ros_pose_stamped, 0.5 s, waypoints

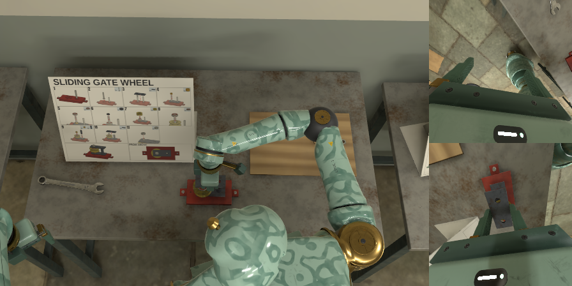R 425 -2 946, 0 0 -100, -94 34 0, 39. L 319 485 1142, 0 0 -100, 23 -97 0, 110. Base. Camera -62 150 2222, 42 -14 -90, -33 -95 0
right_pose: {position: {x: 0.4253, y: -0.0018, z: 0.9459}, orientation: {x: -0.573, y: 0.820, z: -0.001, w: 0.000}}
right_gripper: {position: 0.0390}
left_pose: {position: {x: 0.3190, y: 0.4854, z: 1.1417}, orientation: {x: -0.993, y: -0.117, z: 0.000, w: 0.000}}
left_gripper: {position: 0.1100}
base: {forward: 0.0000, left: 0.0000, turn_left: 0.000}

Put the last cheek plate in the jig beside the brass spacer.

right_pose: {position: {x: 0.4249, y: -0.0020, z: 0.9416}, orientation: {x: -0.573, y: 0.820, z: -0.001, w: 0.001}}
right_gripper: {position: 0.0000}
left_pose: {position: {x: 0.3188, y: 0.4856, z: 1.1416}, orientation: {x: -0.993, y: -0.117, z: 0.000, w: 0.000}}
base: {forward: 0.0001, left: 0.0002, turn_left: 0.000}
